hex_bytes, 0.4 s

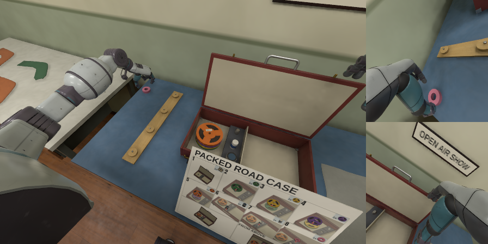R 461 238 303, 0 100 0, 39 0 92, 119, tips 21 -14 152, 30 130 154, 6 130 155. L -243 581 769, -12 97 22, -88 0 -48, 44, tips 22 -14 153, 21 -102 155, 9 -54 93. Base. Head 23 52. Camera 653, 0 79 62, 100 0 0

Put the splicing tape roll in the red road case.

8008008008008008000008008008008008008008008008007CD81282C7F77F7808A1A800800800800800800800800800800800800800800
